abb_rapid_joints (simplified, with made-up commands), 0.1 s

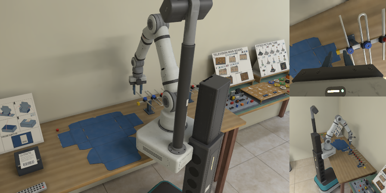R joints 20 25 123 0 32 14, 465 -144 167, 0 0 -100, -56 -83 0, 34. Torso joints 548. Base. Camera -576 969 1003, 57 -65 -49, -74 -67 2
MoveAbsJ [19.6,24.8,123.4,-0.2,31.8,14.5], v10, fine, tool0;
g_MoveTo 34.0;
Set_torso [547.7];
Set_base [0.0,0.0,0.0];

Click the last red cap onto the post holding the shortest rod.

MoveAbsJ [12.1,26.0,122.0,0.7,31.9,19.8], v400, fine, tool0;
Set_base [0.1,0.0,0.0];
